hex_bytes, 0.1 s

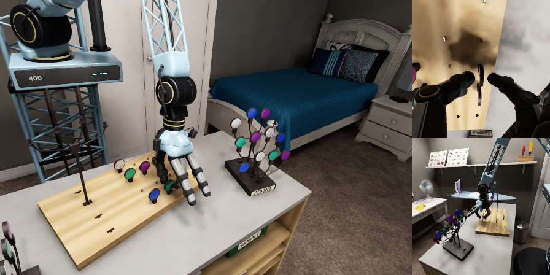R -70 495 560, -4 99 -16, 75 -8 -66, 22, tips 0 -23 175, 30 125 157, 0 21 178, -30 125 157. Base. Camera 573, 5 51 86, 100 -9 0

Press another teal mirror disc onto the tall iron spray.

800800800800800800DEB8008137FF8008008008007E7800800800800800800800
